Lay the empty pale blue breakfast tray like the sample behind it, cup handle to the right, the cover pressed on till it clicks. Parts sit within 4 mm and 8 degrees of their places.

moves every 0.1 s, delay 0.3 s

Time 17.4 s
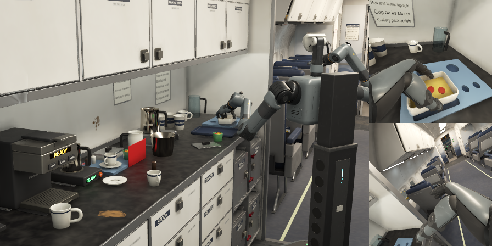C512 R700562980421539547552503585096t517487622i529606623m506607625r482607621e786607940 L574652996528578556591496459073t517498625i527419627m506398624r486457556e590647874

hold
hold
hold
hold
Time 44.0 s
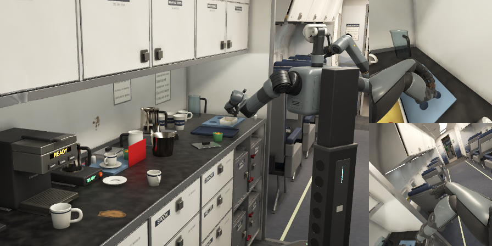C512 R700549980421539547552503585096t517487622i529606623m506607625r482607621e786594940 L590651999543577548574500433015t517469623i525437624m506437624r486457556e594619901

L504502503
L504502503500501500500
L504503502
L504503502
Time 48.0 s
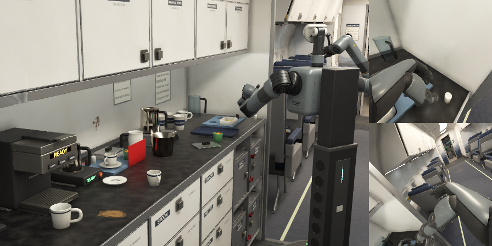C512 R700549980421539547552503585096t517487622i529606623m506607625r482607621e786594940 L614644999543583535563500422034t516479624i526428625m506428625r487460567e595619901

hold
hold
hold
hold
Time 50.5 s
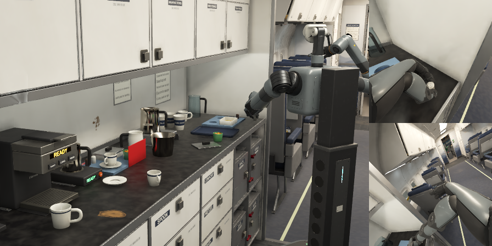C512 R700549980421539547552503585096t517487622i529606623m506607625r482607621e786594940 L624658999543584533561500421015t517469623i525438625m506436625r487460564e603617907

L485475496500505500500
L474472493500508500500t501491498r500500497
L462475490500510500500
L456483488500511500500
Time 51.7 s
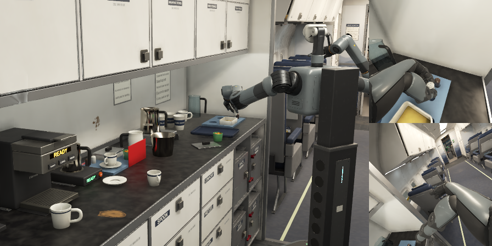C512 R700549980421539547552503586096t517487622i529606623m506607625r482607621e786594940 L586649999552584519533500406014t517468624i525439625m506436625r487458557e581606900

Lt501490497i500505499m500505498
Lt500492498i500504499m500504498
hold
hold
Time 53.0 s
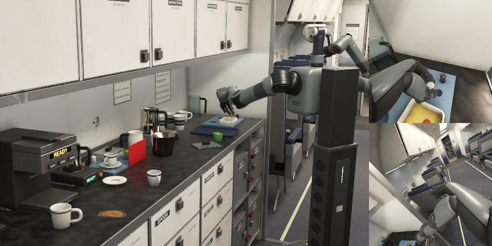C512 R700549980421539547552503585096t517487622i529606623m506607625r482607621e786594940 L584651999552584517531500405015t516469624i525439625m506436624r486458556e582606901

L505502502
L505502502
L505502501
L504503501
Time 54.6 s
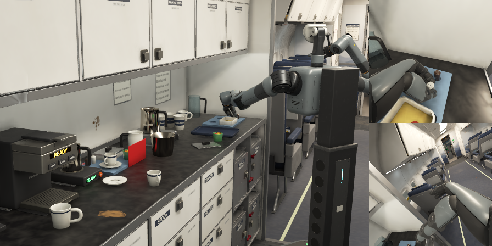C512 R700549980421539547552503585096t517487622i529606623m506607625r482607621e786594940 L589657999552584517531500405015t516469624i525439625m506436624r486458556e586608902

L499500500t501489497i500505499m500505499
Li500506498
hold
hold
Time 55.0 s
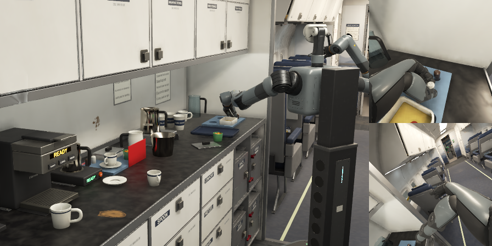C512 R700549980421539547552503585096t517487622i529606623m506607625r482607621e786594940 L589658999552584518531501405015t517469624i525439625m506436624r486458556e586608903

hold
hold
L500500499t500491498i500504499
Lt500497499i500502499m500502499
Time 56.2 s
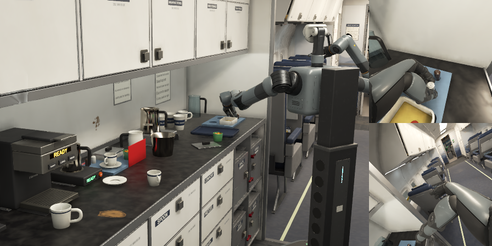C512 R700549980421539547552503585096t517487622i529606623m506607625r482607621e786594940 L589657999552584517531500405020t517472624i525436625m506433625r486458556e586608902

L497473490500499500500r500501505
L493468479500497500500t500502500i500498500m500499500r500500503
L488474465500494499500t500507500i501493500m500493500r500500502
L485484454500493499500t500513500i501487500m500487500
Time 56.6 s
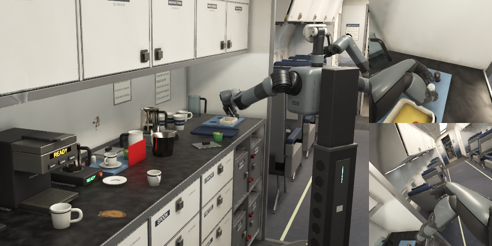C512 R700549981421539547552503585096t517487622i529606623m506607625r482607621e786594940 L589653999552584517531501405029t517476624i526431625m506430625r487460564e582608899

L483493448500494499500t500516500i502484500m500484500
L483498447500494499500t500514500i501486500m500486500
L483500447500494499500i501492500
L483501447499494499500e486501445
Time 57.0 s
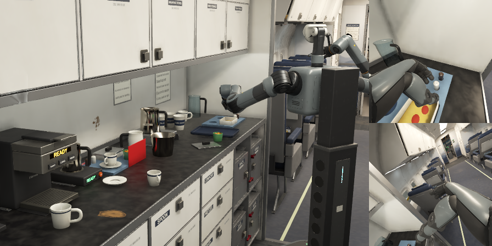C512 R700549980421539547552503586096t517487622i529606623m506607625r482607621e786594940 L584643999550584522539501408047t517485624i526421625m506421625r487460566e571613880

L482501447499494499500
L482501448500493499500
L483501448500493499500
L483501447500494499500
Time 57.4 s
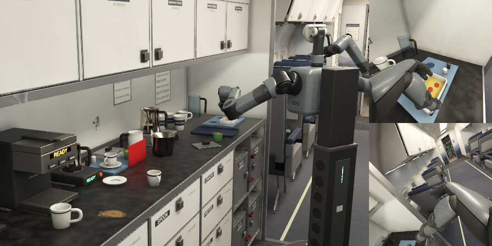C512 R700549980421539547552503586096t517487622i529606623m506607625r482607621e786594940 L576643984548583527548500412069t516496624i527410625m506410625r487460566e566615856

L483501447500494499500
L482501447500494499500
L482500448500494499500
L483501448500494499500
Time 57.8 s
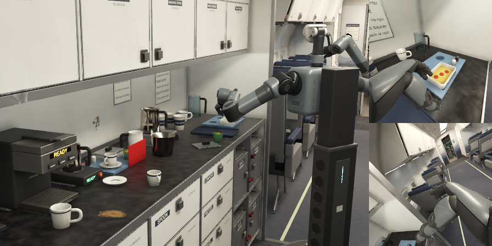C512 R700549980421539547552503586096t517487622i529606623m506607625r482607621e786594940 L569642961546583533557501418070t516496624i527410625m506410625r487460566e566611832

L483501448500493499500
L482501448500493499500
L482501448500494499500
L482501447500494500500
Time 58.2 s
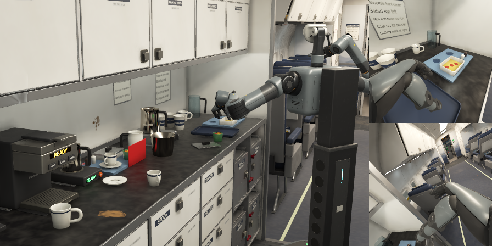C512 R700549980421539547552503586096t517487622i529606623m506607625r482607621e786594940 L562642939543582537565500424070t516496624i527410625m506410625r487460566e572601810

L481501447500493500500
L481501447500493499500
L481501446500493499500
L480501446500493500500e541507476
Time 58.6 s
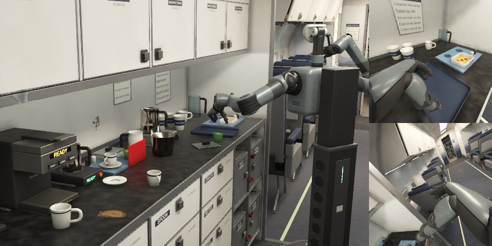C512 R700549980421539547552503586096t517487622i529606623m506607625r482607621e786594940 L555642917540582542572501431070t516496624i527410625m506410625r487460566e585594793

L480501447500493500500e546525483
L482501451500493499500e544532491
L486501462500495499500e532523496
L490501475500497500500e520516500
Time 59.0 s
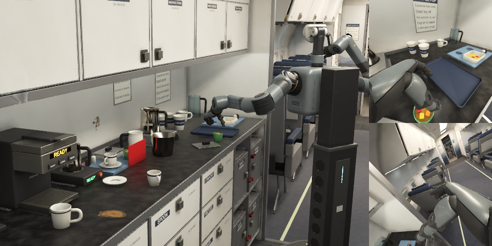C512 R700550980421539547552503586096t517487622i529606623m506607625r482607621e786594940 L547642895536581546579501438070t516496624i527410625m506410625r487460566e602597783

L495501487e509508501
Le503503500
hold
hold
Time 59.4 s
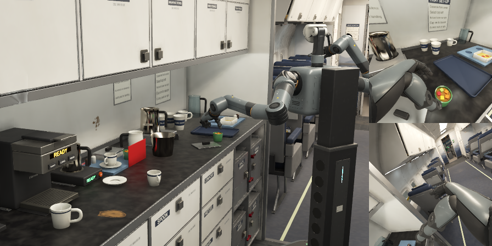C512 R700549980421539547552503585096t517487622i529606623m506607625r482607621e786594940 L543642881533581549582501443070t516496624i527410625m506410625r487460566e612605782

hold
L505506506500499499500
L511513512
L513517514
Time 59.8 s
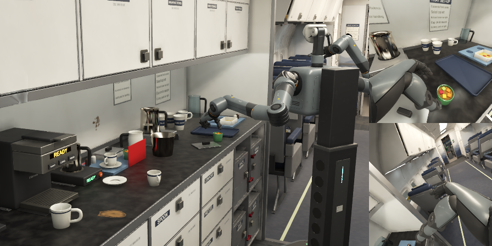C512 R700549980421539547552503585096t517487622i529606623m506607625r482607621e786594940 L543642881533581548582500443070t516496624i527410625m506410625r487460566e612605782

L512518513
L509519511
L507520509
L505517507
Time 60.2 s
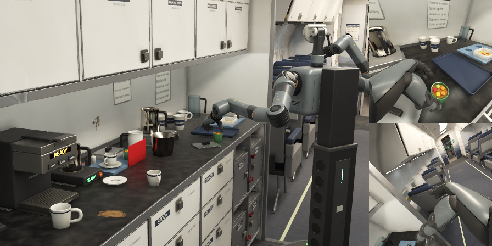C512 R700549980421539547552503585096t517487622i529606623m506607625r482607621e786594940 L547649886533581549583500444070t516496624i527410625m506410625r487460566e613607783

L504512506t500499500i500502500m500503500
L502506504t500497500i500505500m500505500
L501503501m500505500
Lt500497500i500505500m500505500
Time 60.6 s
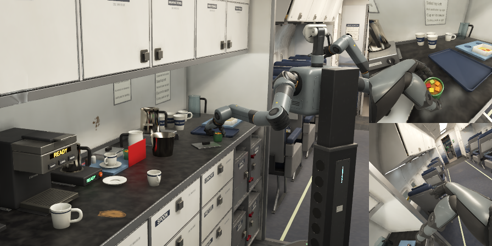C512 R700549980421539547552503585096t517487622i529606623m506607625r482607621e786594940 L550656890533581549583500444069t516496624i527411625m506410625r487460566e613611785

Lt500497500i500505500m500505500
Lt500497500i500505500m500505500
Lt500497500i500505500m500505500
Lt500496500i500505500m500505500
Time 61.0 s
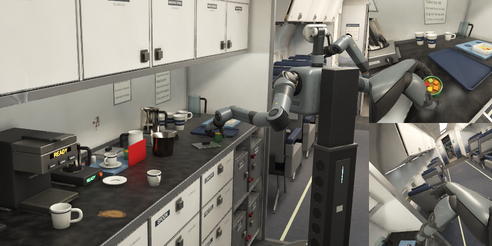C512 R700549980421539547552503585096t517487622i529606623m506607625r482607621e786594940 L550657890533581549583500444059t517493624i527417625m506417625r487460566e613611785

Lt500496500i500499500m500505500
Lt500496500i500498500m500505500
Lt500499500i500501500m500501500
Lt501494500i500505500m500502499r500500499
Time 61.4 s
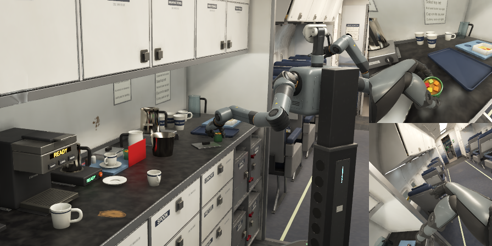C512 R700549980421539547552503585096t517487622i529606623m506607625r482607621e786594940 L550657890533581549583500444051t517489624i526422625m506423625r487460566e613611785

Lt501489499i499507499m500504498r500500497
L500499500t501488499i500506499m500506498
L500492502t501487498i499507499m500507498r500500497
L500483506500499500500m500507499r500500497
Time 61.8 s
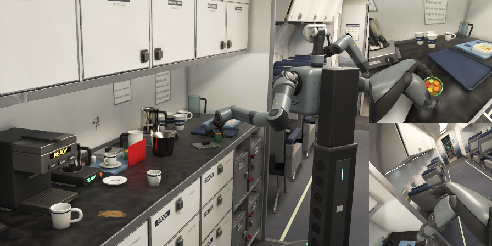C512 R700549980421539547552503585096t517487622i529606623m506607625r482607621e786594940 L550657890533581549583500444049t517488624i526423625m506424625r487460565e613611785

L500474516
L500469526500498500500r500500497
L500468536500497500500
L499472541500497500500r500499497
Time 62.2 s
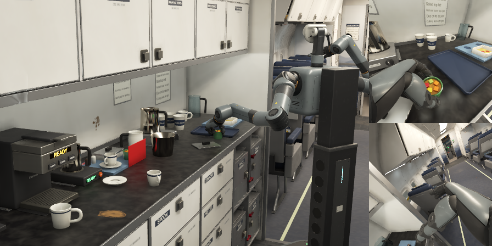C512 R700549980421539547552503585096t517487622i529606623m506607625r482607621e786594940 L550650893533581549583500445048t517488623i526423625m506424625r487460561e611611786

L499481546500497500500
L499491549500497500500
L499497551501497500500r500499499
L498499551501497500500
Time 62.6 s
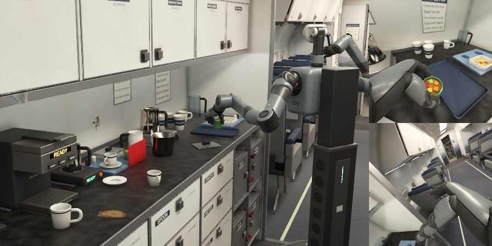C512 R700549980421539547552503585096t517487622i529606623m506607625r482607621e786594940 L549639910531581550586499448048t517488623i526423625m506424625r487459558e598616795

L499500551500497500500
L499500551500497501500
L499500550501497500500
L499499550501498500500
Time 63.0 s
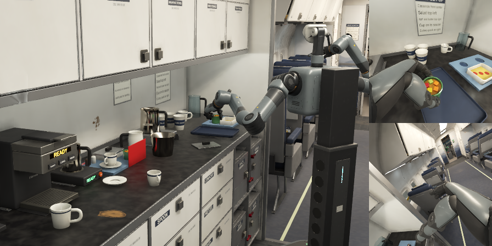C512 R700549980421539547552503585096t517487622i529606623m506607625r482607621e786594940 L548639932529581551588499452048t517488623i526423625m506424625r487458557e585622812

L499499551501498500500
L499500551500497500500
L499501551500497500500
L499501551501497500500
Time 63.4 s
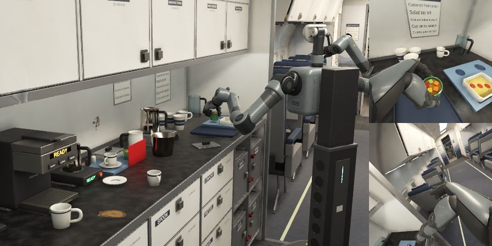C512 R700549980421539547552503585096t517487622i529606623m506607625r482607621e786594940 L548639954527581553589499455048t517488623i526423625m506424625r487458557e578627833

L499505551501497500500
L500510549500497500500
L500517546500497500500
L500522541501498500500
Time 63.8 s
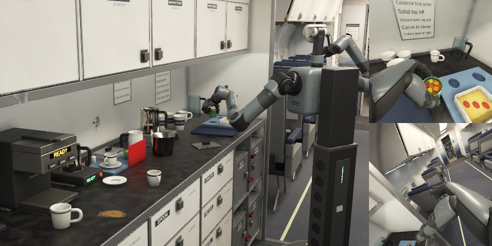C512 R700549980421539547552503585096t517487622i529606623m506607625r482607621e786594940 L547639976525581554591499459048t517488623i526423625m506424625r487458557e576628855

L500521532501498500500
L500516522
L500509511
hold
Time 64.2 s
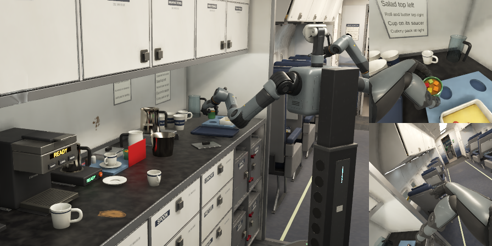C512 R700550981421539547552503585096t517487622i529606623m506607625r482607621e786594940 L546647994523581554592500462048t517488623i526423625m506424625r487458557e579627871

hold
hold
hold
hold
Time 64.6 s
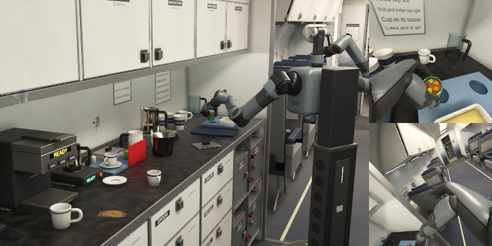C512 R700549980421539547552503585096t517487622i529606623m506607625r482607621e786594940 L546649997522581555593500462048t517488623i526423625m506424625r487458557e580627874

hold
L501500501
L502501503
L502502504499500501500t500488499r500499499
L503502505e499497504
L503502505
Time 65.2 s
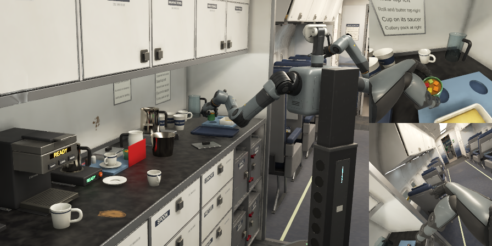C512 R700549980421539547552503585096t517487622i529606623m506607625r482607621e786594940 L546649997522581555593500462048t517488623i526423625m506424625r487458557e581627875

L502501504
L502501504499500501500
L503501505
L503502505
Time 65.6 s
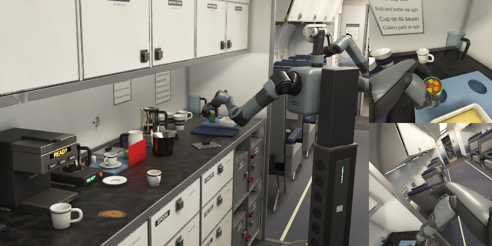C512 R700549981421539547552503585096t517487622i529606623m506607625r482607621e786594940 L547651999522581554593500462048t516488623i526424625m506424625r486457556e581626876

L503502504
L502502504500500501500
L503501504499500501500
L503501505
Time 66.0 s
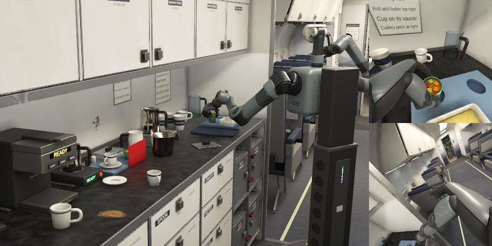C512 R700549980421539547552503585096t517487622i529606623m506607625r482607621e786594940 L548652999521582553593501462048t516488623i526424625m506424625r486457556e582626879

L503502505
L502503503
L501503502500500501500
L500504501
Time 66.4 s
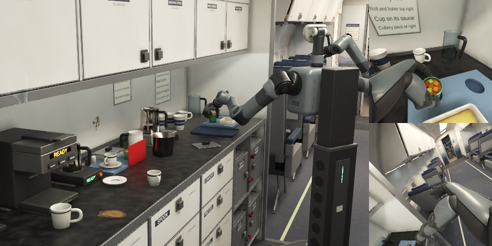C512 R700549980421539547552503585096t517487622i529606623m506607625r482607621e786594940 L550652999520583552593501462048t516488623i526424625m506424625r486457556e582625881

L500505500
L500505499t502487499m500507498
L500504499
L500504499
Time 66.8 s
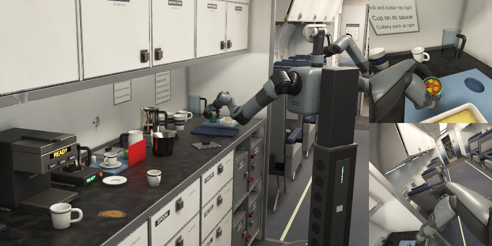C512 R700549980421539547552503585096t517487622i529606623m506607625r482607621e786594940 L550654999520583552593502462048t516488623i526424625m506424625r486457556e583626881

L501504499
L501504499
L500504499
L500499499
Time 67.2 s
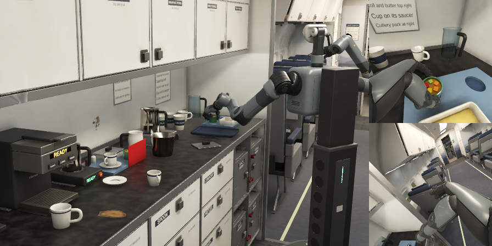C512 R700549981421539547552503585096t517487622i529606623m506607625r482607621e786594940 L550656999520583552593502462047t517488623i526424625m506424625r486457556e584626881

hold
hold
hold
hold
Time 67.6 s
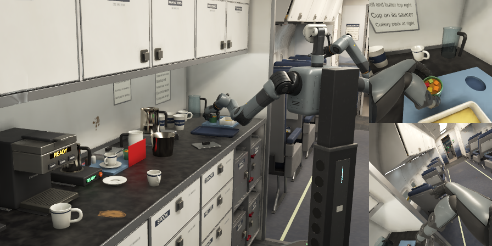C512 R700549980421539547552503585096t517487622i529606623m506607625r482607621e786594940 L550656999520583552593502462047t517488623i526423625m506424625r486457556e584626881

hold
Lt500494500i500504500m500504499
L500499500t499500500i500501500m500501500
Lt500501500i500499500m500499500
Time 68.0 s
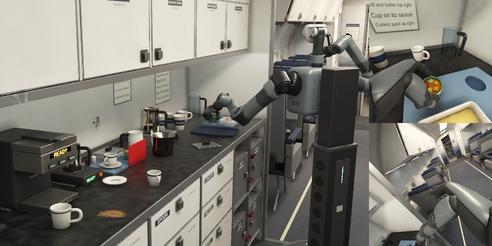C512 R700549980421539547552503585096t517487622i529606623m506607625r482607621e786594940 L550656999520583552593502462047t517488623i526423625m506424625r486457556e584626881

Lt500501500i500498500m500498500
Lt500502500i500497500m500498500
Lt500502500i500497500m500497500
Lt500506500i501493500m500491500r500501504
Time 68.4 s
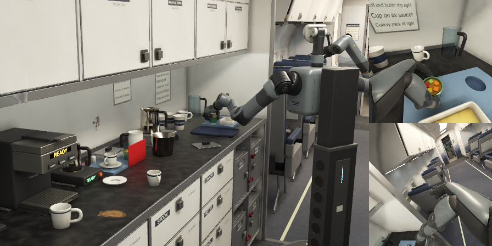C512 R700549980421539547552503585096t517487622i529606623m506607625r482607621e786594940 L550656999520583552593502462051t517490623i526422625m506422625r486457556e584626881

L500498499t500503500r500503506
L499493497r500503507
L498486493r500501505
L496476485499501500500r500500504
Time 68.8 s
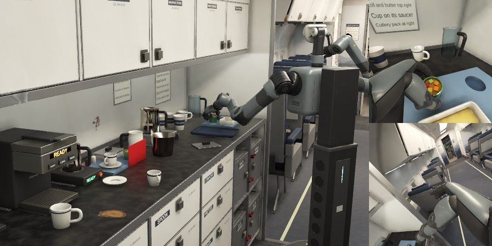C512 R700549980421539547552503585096t517487622i529606623m506607625r482607621e786594940 L550656999520583552593502462062t517494624i527415625m506415625r487459560e583626881

L494471476498503501500t500496500i500502500m500503500r500500503
L492476464497506502500t500490500i499508500m500509500r500500502
L491485454496508502500t500488500i499512500m500512500
L491493449495509502500t500489500i499512500m500512500e482497454
